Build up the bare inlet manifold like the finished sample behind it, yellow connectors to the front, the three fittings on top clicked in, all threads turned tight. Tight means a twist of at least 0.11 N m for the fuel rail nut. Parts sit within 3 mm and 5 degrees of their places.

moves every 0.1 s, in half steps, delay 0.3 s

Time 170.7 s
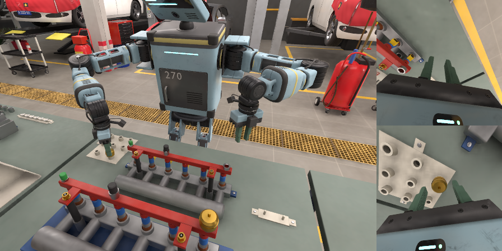C533 R408649427500600500536500407062e370568489 L553615406500600500593500536028e621560442

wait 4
R500506500
R500510500
R501512502
R500508500500500500460
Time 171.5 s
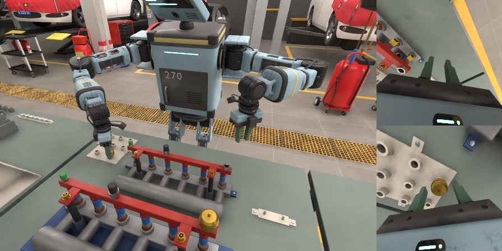C533 R408651427500600500536500407062e370569489 L553615406500600500593500536028e621560442

R500504500500500500460
R500500500500500500460
R500500500500500500460
R500500500500500500490
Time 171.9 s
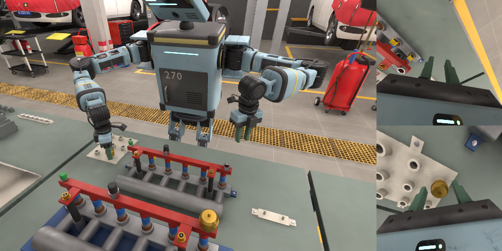C533 R408653427500600500536500407057e371570489 L553615406500600500593500536028e621560442

R500500500500500500490
R500496500500500500490
R502482499
R504462499
R517428495
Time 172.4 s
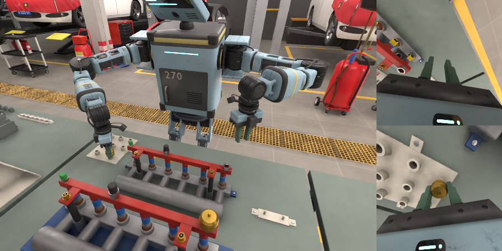C533 R408654427500600500536500407037e371570489 L553615406500600500593500536028e621560442

R535400490e504452488
R564386481e520444469
R590390473e538448449
R608402468e554456436
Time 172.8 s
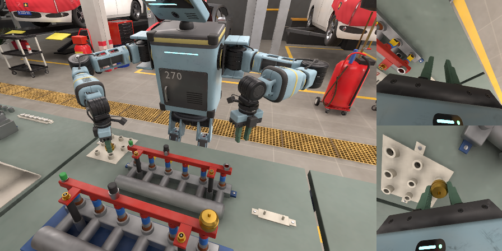C533 R411642426500600500536500407037e370567489 L553615406500600500593500536028e621560442

R615414465e568460432
R616428463e577466433
R616444463e585474436
R617468464e590484439
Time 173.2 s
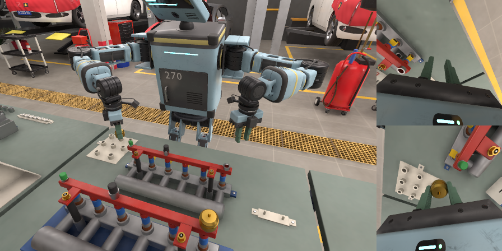C533 R431620420500600500536500407037e377556479 L553616406500600500593500536028e621561442

R619476464e596488445
R617492464e603498451
R615494463e607500460
R607500466e603504468
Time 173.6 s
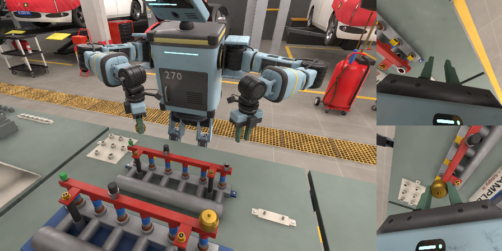C533 R456609412500600501536501407037e396550465 L553615406500600500593500536028e621560442

R594502471e594506476
R567502480e570506485
R540498486e543502494
R517500493
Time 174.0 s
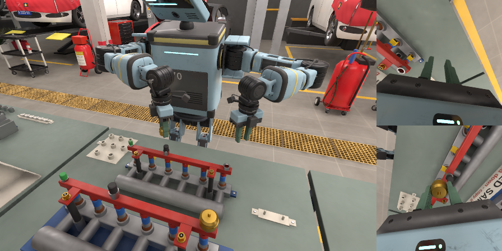C533 R480608405500600501536501407037e419550455 L553616406500600500593500536028e621560442

hold
hold
hold
hold
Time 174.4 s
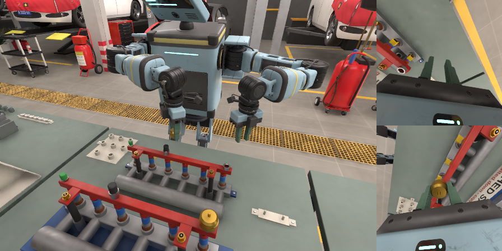C533 R488608402500600500536500407037e430550453 L553615406500600500593500536028e621560442

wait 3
B501504500
B502510500
B503517500
B503522500
B504526500
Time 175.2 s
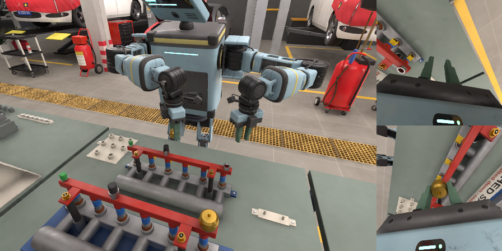C533 R488608402500600500536500407037e430550453 L554615406500600500593500536028e622561442

B505529500
B505532500
B506534500
B506536500
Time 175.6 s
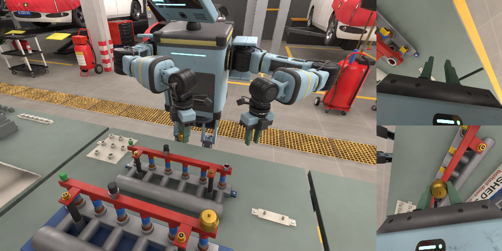C533 R497608397500600500536500407037e438550449 L563615401500600500593500536028e630561438

B506537500
B506536500
B506534500
B506533500
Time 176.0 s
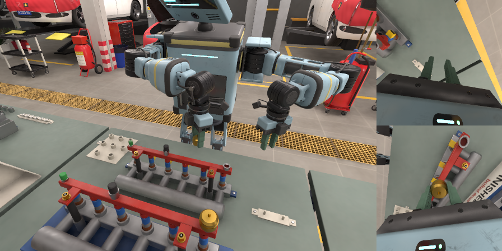C533 R511608390500600500536500407037e451550442 L576615394500600500593500536028e643560431

B505530500
B504526500
B503522500
B503518500
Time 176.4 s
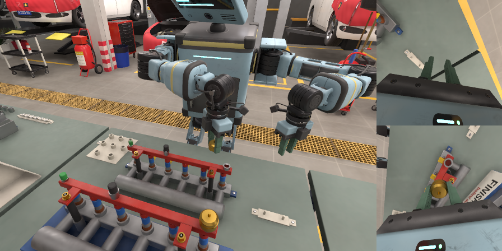C533 R524608383500600500536500407037e465550435 L590615387500600500593500536028e657560423

B502512500
B501506500
hold
hold
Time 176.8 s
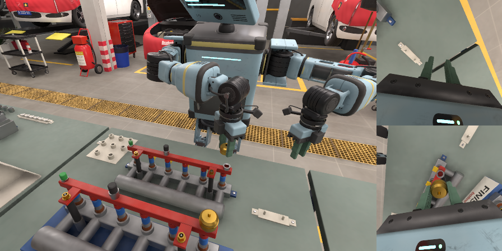C533 R533608379500600500536500407037e474550430 L598615383500600500593500536028e666560419

hold
hold
hold
R504510499
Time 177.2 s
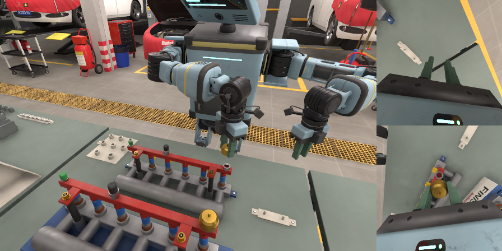C533 R533608379500600500536500407037e475550429 L598615383500600500593500536028e667560418

R506522500
R504530500
R502528499
hold
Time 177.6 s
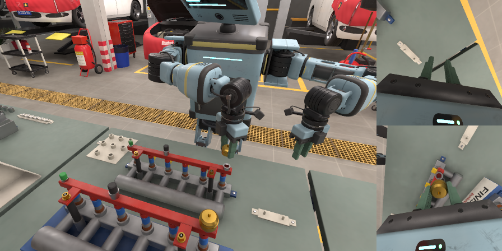C533 R533610378500600500536500407037e475551429 L599615383500600500593500536028e667560418

R500504500
R500500500
hold
hold
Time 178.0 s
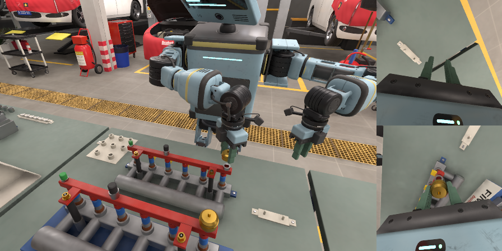C533 R534615378500600500536500407037e476554429 L599615383500600500593500536028e667561418

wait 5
R501500502
hold
hold
hold
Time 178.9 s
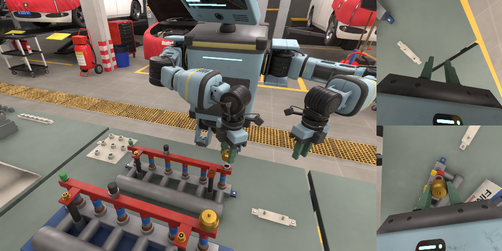C533 R534615378500600500536500407037e476554429 L599615383500600500593500536028e667560418

R504516500
R507534502
R505538502
R503528501
R500522500
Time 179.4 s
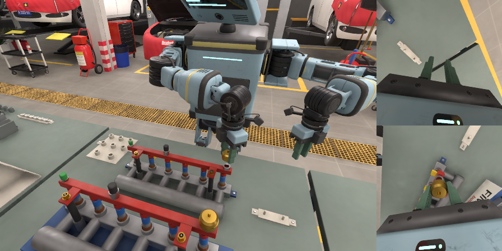C533 R534616378500600500536500407037e476555429 L599615383500600500593500536028e667560418

R500522500
hold
R503506501
R503504501
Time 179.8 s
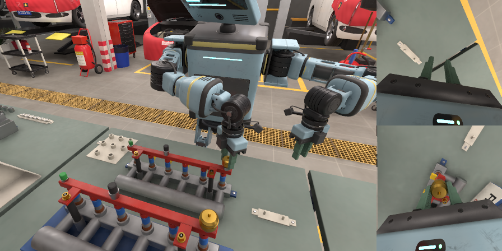C533 R535622379500600500536500407037e477558429 L599615383500600500593500536028e667560418

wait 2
R503512501
R503520501
R503528501
R503532501
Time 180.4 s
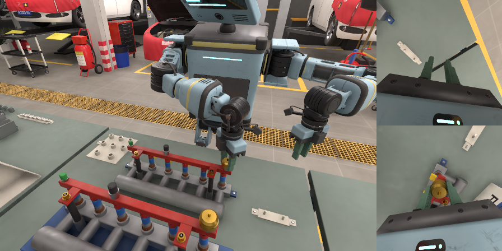C533 R535624379500600500536500407037e477560429 L599615383500600500593500536028e667561418

R503534501
hold
hold
hold
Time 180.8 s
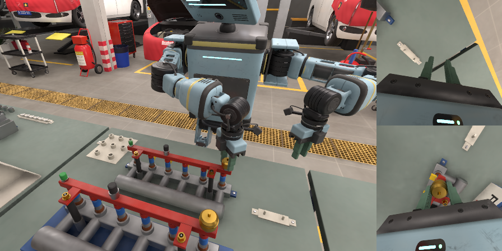C533 R535624379500600500536500407037e477560429 L599615383500600500593500536028e667560418

R503516501e500500500
R503500501
R503496501
hold
hold
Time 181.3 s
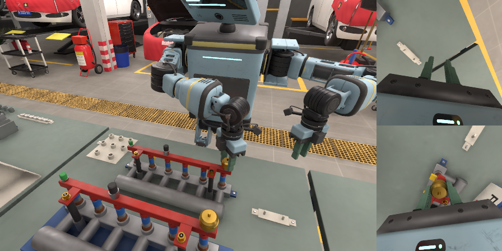C533 R535624379500600500536500407037e477559429 L599616383500600500593500536028e667561418

hold
R503496501500500500513
hold
hold
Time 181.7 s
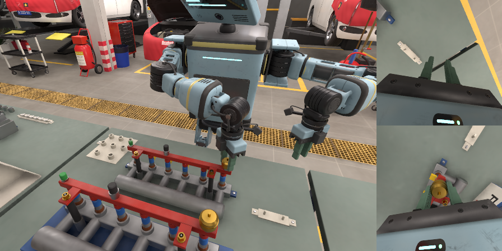C533 R535624379500600500536500407037e476559429 L599615383500600500593500536028e667560418

hold
R500500500
R500486500
R498468501
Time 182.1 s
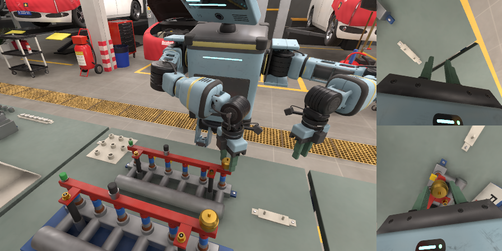C533 R535623379500600500536500407050e477558429 L599615383500600500593500536028e667560418

R493452505
R484446513
R460454529
R434470545e414472517
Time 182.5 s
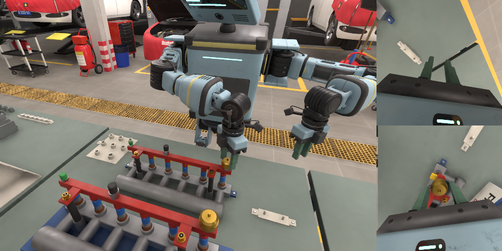C533 R535620379500600500536500407050e476557429 L599615383500600500593500536028e667560418

R410484559e391478528
R395494572e379486542
R390498576e379494554
R390502576e385496563
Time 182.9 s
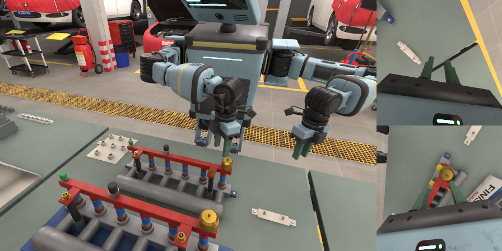C533 R527610385500600499536500407050e465551431 L599615383500600500593500536028e667560418

R390502576
R388504576
R390504576
R391510578e412504599
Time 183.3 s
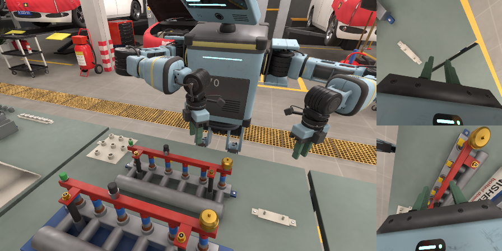C533 R504609400500600499536499407050e439548442 L599615383500600500593500536028e667560418

R398522573
R408530562
R432536546
R458530530
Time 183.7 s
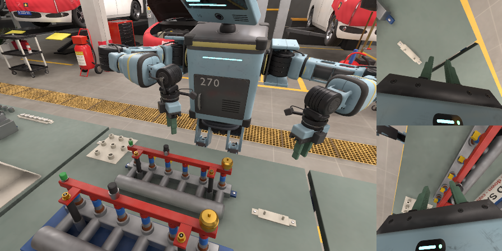C533 R481610417500600499536499407050e418549462 L599615383500600500593500536028e667560418

R482518514
hold
hold
hold
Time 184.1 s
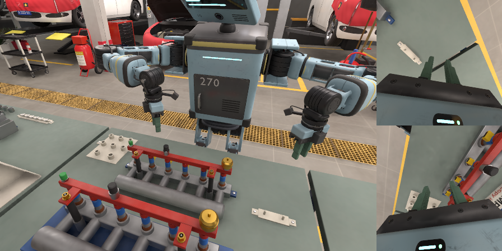C533 R466616427500600500536500407050e408554478 L599615383500600500593500536028e667560418

hold
hold
hold
hold
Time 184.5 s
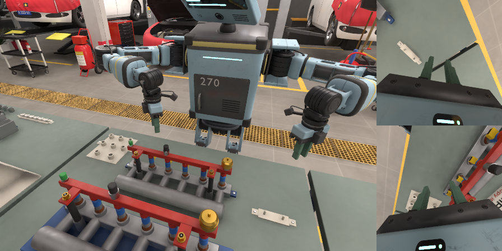C533 R465617428500600500536500407050e407554479 L599615383500600500593500536028e667560418

hold
hold
hold
hold
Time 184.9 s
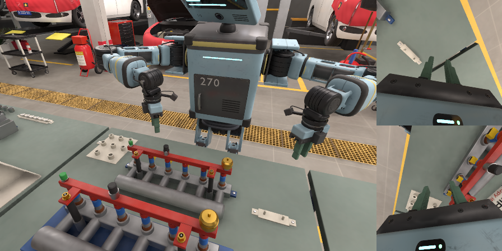C533 R465617428500600500536500407050e407554479 L599615383500600500593500536028e667560418

hold
hold
hold
hold
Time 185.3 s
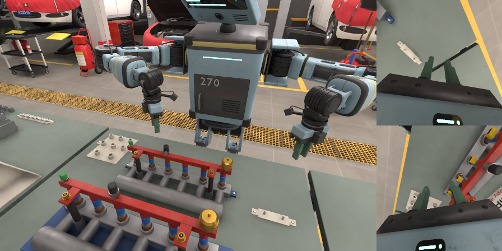C533 R465617428500600500536500407050e407554479 L599615383500600500593500536028e667560418

done
